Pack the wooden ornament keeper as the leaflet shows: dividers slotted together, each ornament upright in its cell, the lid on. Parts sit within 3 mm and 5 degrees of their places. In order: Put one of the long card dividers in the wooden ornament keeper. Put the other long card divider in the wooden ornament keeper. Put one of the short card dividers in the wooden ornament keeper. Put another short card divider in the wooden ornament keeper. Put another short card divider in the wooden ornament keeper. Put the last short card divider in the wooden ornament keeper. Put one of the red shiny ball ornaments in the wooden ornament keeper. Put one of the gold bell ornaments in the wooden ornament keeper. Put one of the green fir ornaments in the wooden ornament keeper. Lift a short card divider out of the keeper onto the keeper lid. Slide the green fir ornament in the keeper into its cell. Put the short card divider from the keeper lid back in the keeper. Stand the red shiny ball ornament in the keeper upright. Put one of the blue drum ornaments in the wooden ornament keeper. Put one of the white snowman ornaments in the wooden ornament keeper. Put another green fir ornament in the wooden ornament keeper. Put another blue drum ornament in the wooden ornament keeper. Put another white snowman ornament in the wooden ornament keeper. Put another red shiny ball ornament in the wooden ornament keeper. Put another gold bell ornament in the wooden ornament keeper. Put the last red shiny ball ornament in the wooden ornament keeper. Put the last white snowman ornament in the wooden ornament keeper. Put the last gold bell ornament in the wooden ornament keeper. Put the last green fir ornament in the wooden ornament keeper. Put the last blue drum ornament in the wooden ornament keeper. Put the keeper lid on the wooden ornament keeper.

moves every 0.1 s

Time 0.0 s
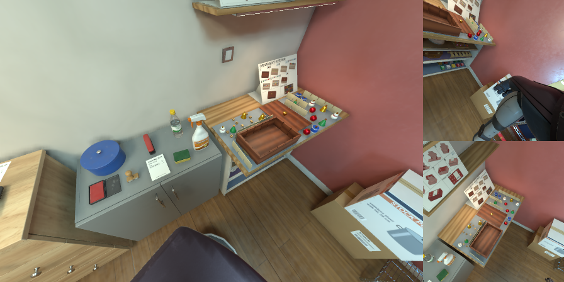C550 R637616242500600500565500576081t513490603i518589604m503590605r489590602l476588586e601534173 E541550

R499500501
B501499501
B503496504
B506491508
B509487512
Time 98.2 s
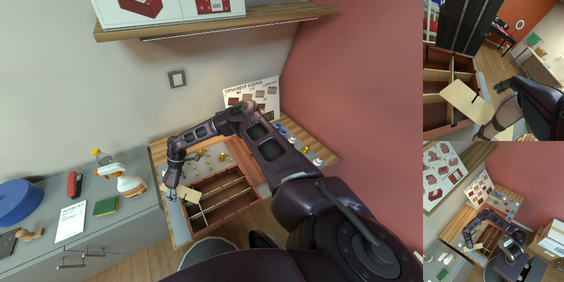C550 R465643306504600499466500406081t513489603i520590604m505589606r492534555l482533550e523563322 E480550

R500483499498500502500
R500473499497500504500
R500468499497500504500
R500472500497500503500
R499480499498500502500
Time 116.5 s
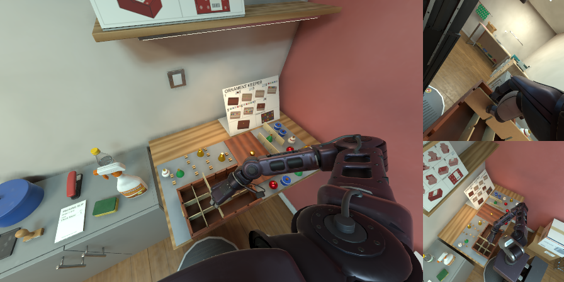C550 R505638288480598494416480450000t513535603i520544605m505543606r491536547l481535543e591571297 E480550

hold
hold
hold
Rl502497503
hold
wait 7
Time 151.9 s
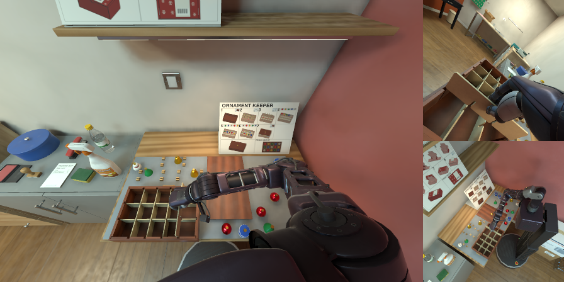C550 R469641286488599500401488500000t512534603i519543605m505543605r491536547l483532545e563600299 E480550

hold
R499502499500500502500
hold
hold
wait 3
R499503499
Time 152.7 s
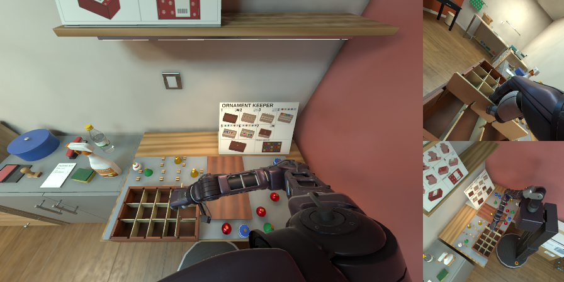C550 R468642286484599500401484500000t512534603i519543605m505543605r491536547l483532545e564601298 E480550

R499506499e500500501
R499507499
R500507499
R499507499
R499508499
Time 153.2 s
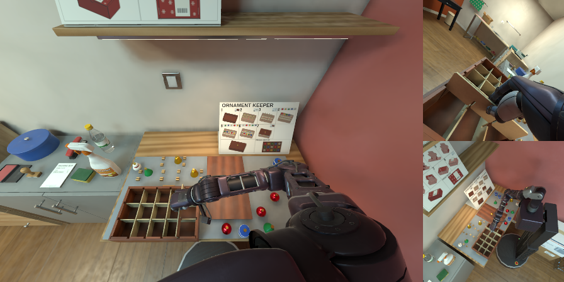C550 R469645286484599500401484500000t512534603i519543605m505543605r491536547l483532545e564601297 E480550

R499507500
R499507500
R499507499
R499507499
hold
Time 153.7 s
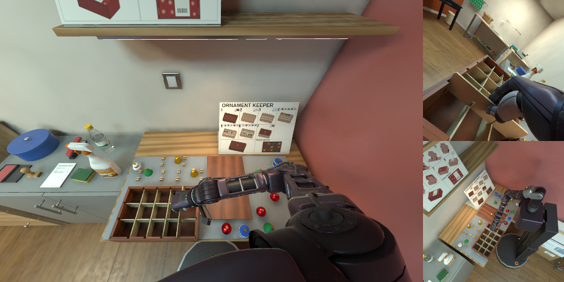C550 R468649286485599500401485500000t512534603i519543605m505543605r491536547l483532545e564603296 E480550

hold
hold
R499496499
R499491499
R499488500
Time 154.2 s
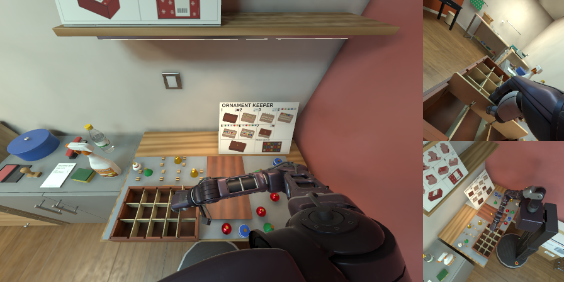C550 R468647286484599500401484500000t512534603i519543605m505543605r491536547l483532545e564602296 E480550

R499487500
R499487500
R499489499
R499494499
hold
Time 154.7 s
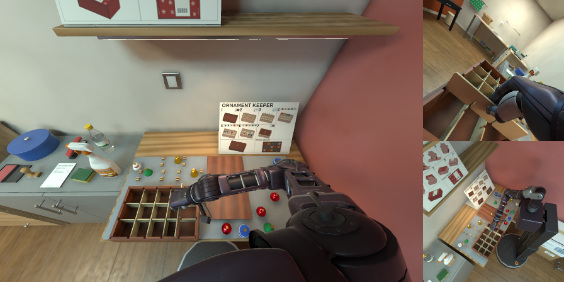C550 R468642286484599500401484500000t512534603i519543605m505543605r491536547l483532545e564601298 E480550

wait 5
R499502500502500500500
R499505500503501501500
R499508500
R500508499
R499508499
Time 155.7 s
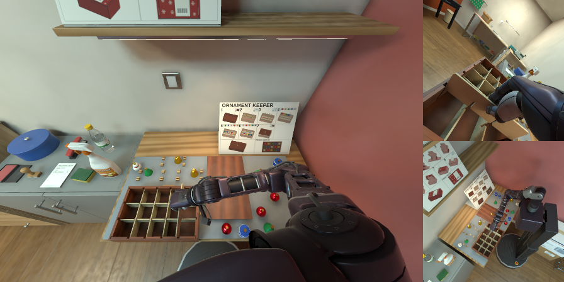C550 R468645286484599503401484500000t512534603i519543605m505543605r491536547l483532545e564602296 E480550

R499508500
R499508500
R499508501
R499509501
R499508502
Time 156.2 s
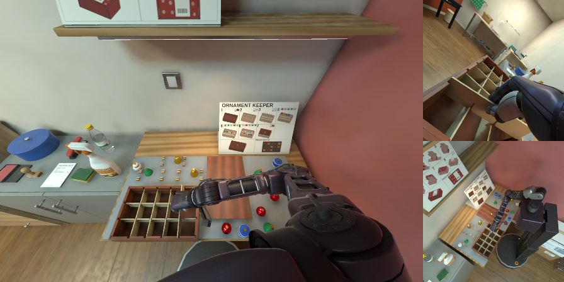C550 R468649286483599503401483500000t512534603i519543605m505543605r491536547l483532545e564603295 E480550

R499506502
hold
hold
R499500502
R499495502
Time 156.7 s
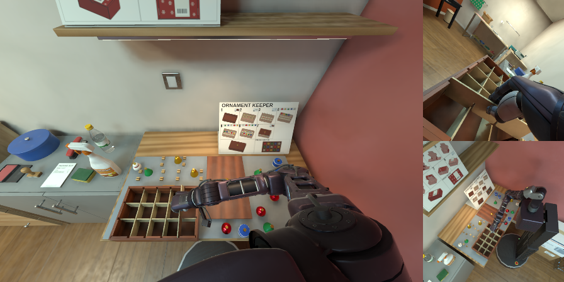C550 R468649286483599503401483500000t512534603i520543605m505543605r491536547l483532545e564604295 E480550

R499490502
R499486502
R499486501
R499489500
R499493499
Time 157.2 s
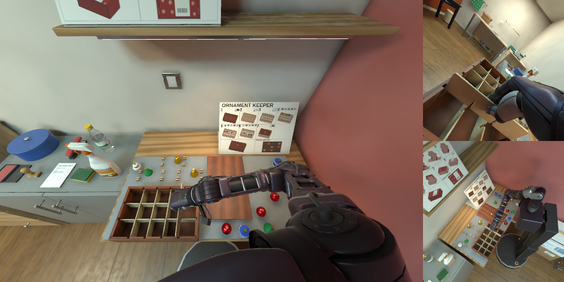C550 R468643286483599503401483500000t512534603i520543605m505543605r491536547l483532545e564602297 E480550

hold
hold
hold
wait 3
R499503500496499503500
R498506501493498505500
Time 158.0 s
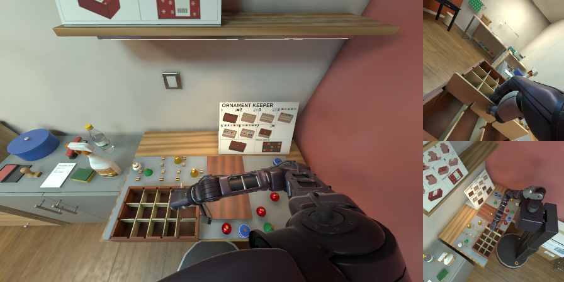C550 R468643286481598499402481500000t512534603i520543605m505543605r491536547l483532545e565601297 E480550

R499508502494499504500
R499509501
R499509499
R499509499
R500511500500500500500
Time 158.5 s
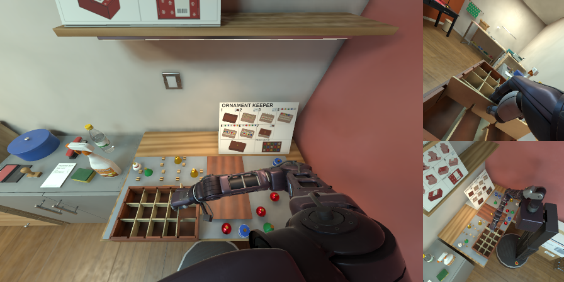C550 R468646287478597496403478500000t512534603i520543605m505543605r491536547l483532545e565601297 E480550

R500514500
R500516500
R500518500
R500518500
Rl500499501
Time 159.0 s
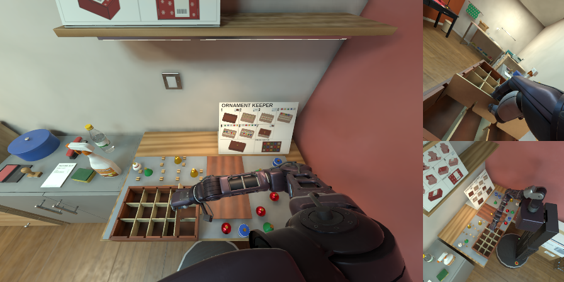C550 R467647287476597496403476500000t512538601i520546606m505546606r491536547l483532545e565602297 E480550

hold
hold
R501523500499500497500
R501531500
R502538499499500496500
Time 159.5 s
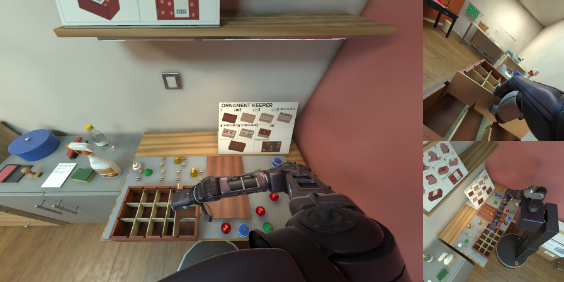C550 R466649288475597496403475499000t512539600i520547606m505546606r491536547l482531546e564602297 E480550

R497501502500500500500
hold
hold
R497501502499500500500
hold
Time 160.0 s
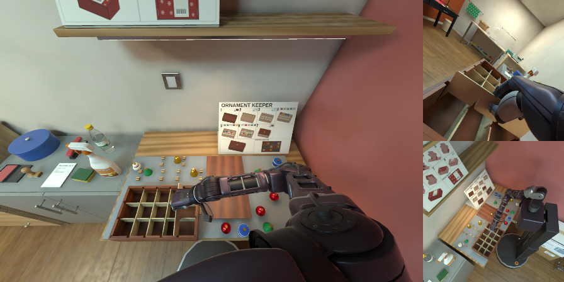C550 R467648288476597497403476500000t512539600i520546606m505546606r491536547l482531546e565602297 E480550

hold
R500500500
R500495500
R501492500498500502500
R502491500496501506500
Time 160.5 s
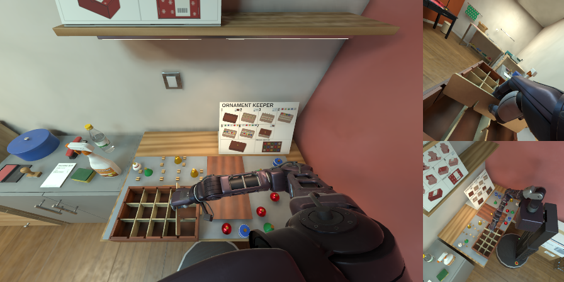C550 R467646287475597496403475500000t511538600i520545606m505546607r491536547l482531546e566601296 E480550

R504495499493501510500
R506500498492501512500
R505502499494501510500
hold
hold
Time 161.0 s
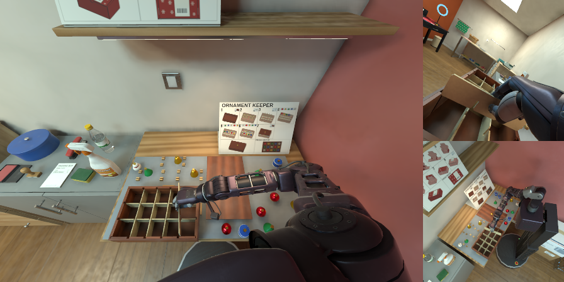C550 R469645287460591487408461505000t511538600i520545606m505547607r491536547l482531546e572599295 E480550

hold
hold
hold
hold
R500499497500505497500
R500499496501509495500
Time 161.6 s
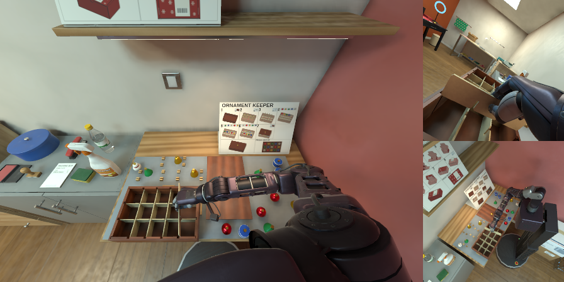C550 R469645286462592488408463508000t511538600i520545606m505547607r491536547l482531546e572600293 E480550

R500498496501511495500
R500498497501510496500
R500499498501507497500
hold
hold
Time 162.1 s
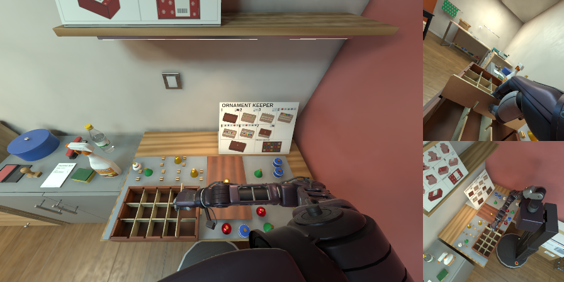C550 R470644286466594494407467519000t511538600i520545606m505547607r491536547l482531546e573606285 E480550

hold
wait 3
R499502500
R498504500500501500500
R498506500
R499506500
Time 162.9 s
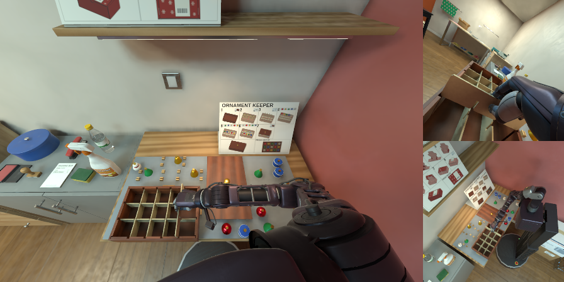C550 R469646286466594494408467520000t511538600i520545606m505547607r491536547l482531546e572607284 E480550

R499507500
R499507500
R499507499
R499506499
R499506499
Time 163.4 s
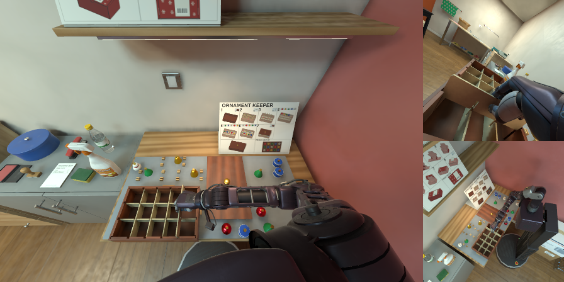C550 R469649286466594494408467520000t510538600i520545606m505547607r491536547l482531546e572608283 E480550

R499507500
R499507500
R499505500
R499503500
hold
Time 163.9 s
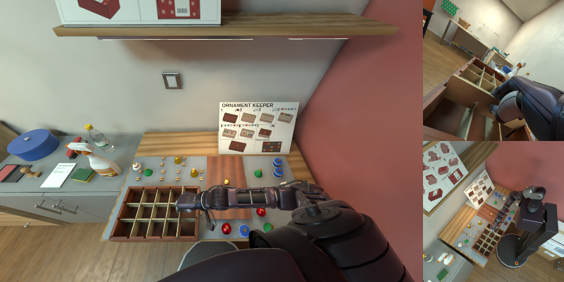C550 R469652286466594494408467520000t510538600i520545606m505547607r491536547l482531546e572608283 E480550

hold
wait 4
R499506499
R499512499
R499516499
R499517500
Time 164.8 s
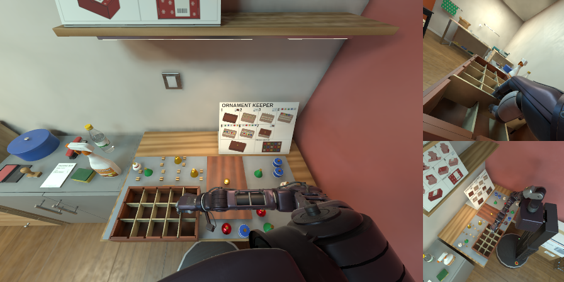C550 R469657286466594494408467520000t510538600i520545606m505547607r491536547l482531546e571609282 E480550

R499515500
R499511499
R499508499
R499506499
R499504500
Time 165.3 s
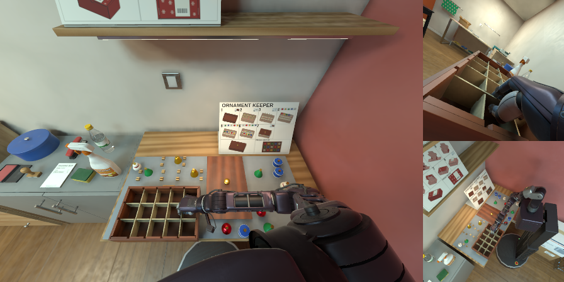C550 R469661286466594494408467520000t510538600i520545606m505547607r491536547l482531546e570610281 E480550

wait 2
Rt505523487i496484493m498482490
Rt502508496i499495498m499493497
Rt500499500i500501500m500501500
Rt500497500i500503500m499503500
Rt500495500i500504499m500504499
R498501500500501500500t501490502i500508499m500507498r500499503l500501502
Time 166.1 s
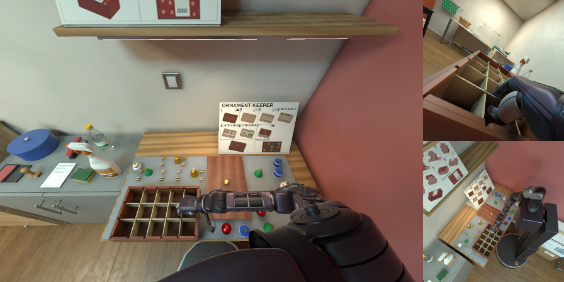C550 R470661286466594494407467520000t510536601i520548606m505550607r491536547l482531546e570610281 E480550

Rt502489503i500506499m500505498
Rt501494503i500503500m500502499r501499505
Rt501498502m500499500l501500501
Rr500500502l501500501
Rr500500502
Rl500500501
Rr500500502
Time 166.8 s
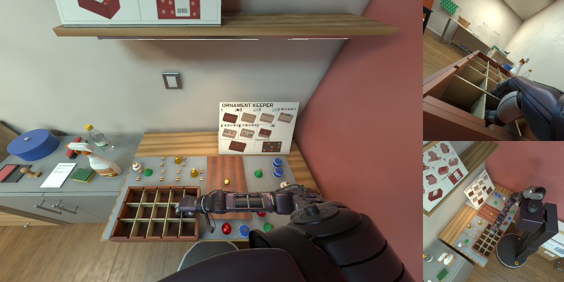C550 R469662286466594494408467520015t512526604i520553605m505553605r492535554l482532549e570611280 E480550

hold
R500496499r500500501l500501501
R500489499
R499480500r500499501
R499474500
R498469500502499494500
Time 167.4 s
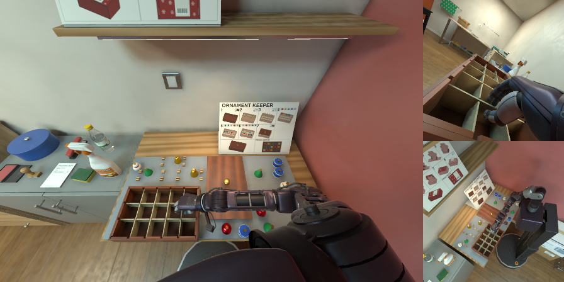C550 R469655286466594495408467520015t512526604i520553605m505553605r492534555l482533550e571609281 E480550

R496466499504498484500
R495468499505498480500
R497475499505499482500
R499485499504499488500
R499493499
